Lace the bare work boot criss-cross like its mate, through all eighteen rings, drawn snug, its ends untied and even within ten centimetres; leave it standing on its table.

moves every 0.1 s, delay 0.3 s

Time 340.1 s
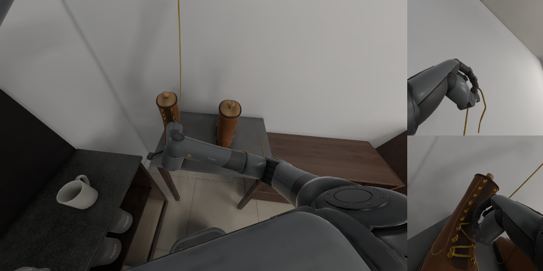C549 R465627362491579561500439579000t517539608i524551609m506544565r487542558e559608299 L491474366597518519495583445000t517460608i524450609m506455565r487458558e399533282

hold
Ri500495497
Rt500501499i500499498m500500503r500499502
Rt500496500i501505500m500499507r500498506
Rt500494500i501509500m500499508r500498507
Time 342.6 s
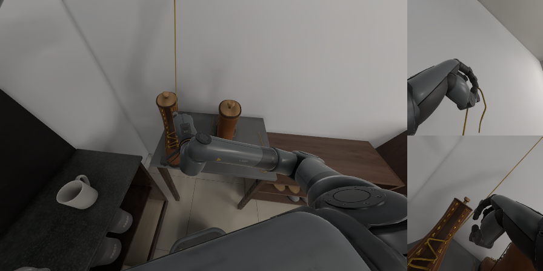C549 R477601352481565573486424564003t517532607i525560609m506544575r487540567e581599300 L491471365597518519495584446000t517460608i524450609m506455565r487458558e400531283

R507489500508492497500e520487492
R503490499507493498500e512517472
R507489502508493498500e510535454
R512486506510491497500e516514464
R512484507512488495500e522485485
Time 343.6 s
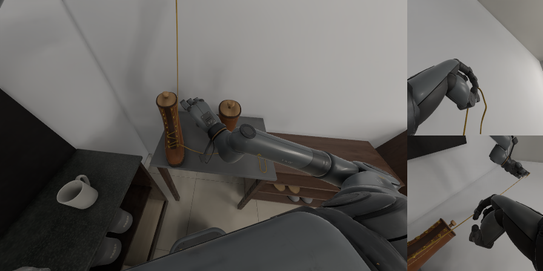C549 R487582352457538582457411518003t517532607i525560609m506544575r487540567e606588283 L491471365597518519495584446000t517460608i524450609m506455565r487458558e400531283

R509487508510486493500
R508486508509487492500
R507487508509487491500
R507487508508486490500
R508487508507486489500e492506509
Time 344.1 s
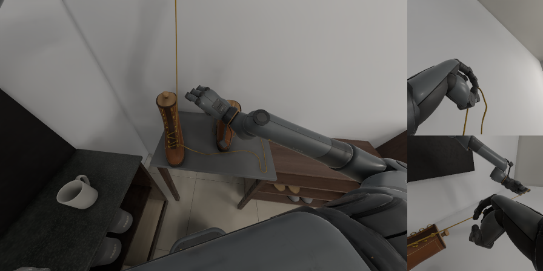C549 R491574356439528574446417487003t517532607i525560609m506544575r487540567e612582280 L491471365597518519495584446000t517460608i524450609m506455565r487458558e400531283

R507486507507486489500e493499515
R506487507506486490500e492495519
R506488507505486490500e492492521
R505488506505488490500e492489521
R503491504503491492500
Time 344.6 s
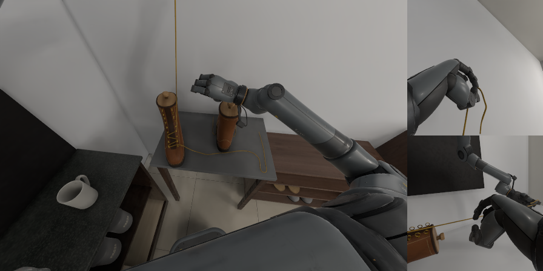C549 R495566360427531561438432460003t517532607i525560609m506544575r487540567e608586283 L491471365597518519495584446000t517460608i524450609m506455565r487458558e400531283

R502494503502494494500
R501497501501497497500
hold
hold
hold
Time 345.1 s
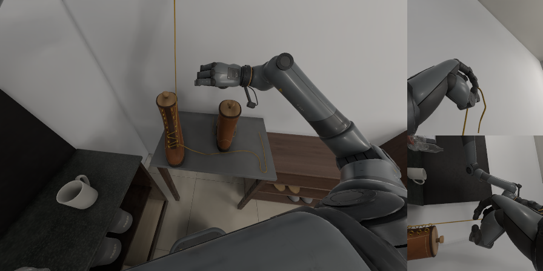C549 R497561362422538549438446443003t517532607i525560609m506544575r487540567e604581292 L491471365597518519495584446000t517460608i524450609m506455565r487458558e400531283

hold
hold
hold
hold
hold
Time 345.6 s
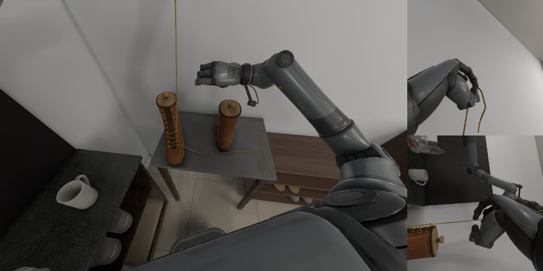C549 R497561362421539548438446443003t517532607i525560609m506544575r487540567e604581292 L491471365597518519495584446000t517460608i524450609m506455565r487458558e400531283

hold
hold
hold
hold
hold
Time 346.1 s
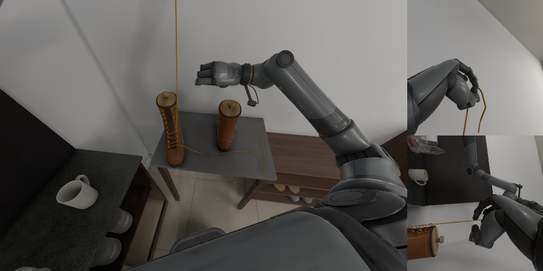C549 R497561362421539548438446443003t517532607i525560609m506544575r487540567e604581292 L491471365597518519495584446000t517460608i524450609m506455565r487458558e400531283

hold
L504507502
L508516505e501505502
L515528508
L519537511
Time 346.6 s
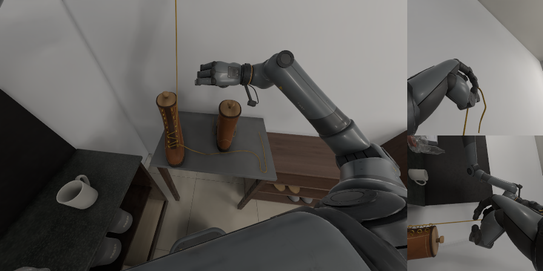C549 R497561362421539548438446443003t517532607i525560609m506544575r487540567e604581292 L491471365597518519495584446000t517460608i524450609m506455565r487458558e400531283

L521544513
L520546512
L512548510
L502549508
L492550505e500544497
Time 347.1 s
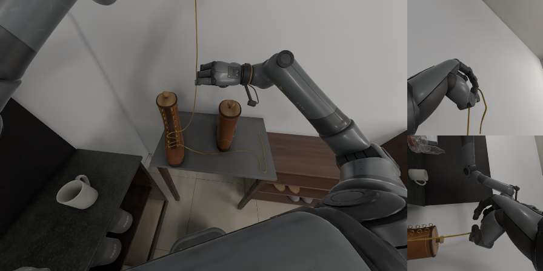C549 R497561362422539548438446443003t517532607i525560609m506544575r487540567e604581292 L499487370597518519495584445000t517460608i524450609m506455565r487458558e402540286

L485551503500501499500e499545493
R500500500 L482551503e502549490
L483551504
R499501501 L484551503
R497502501 L483551503
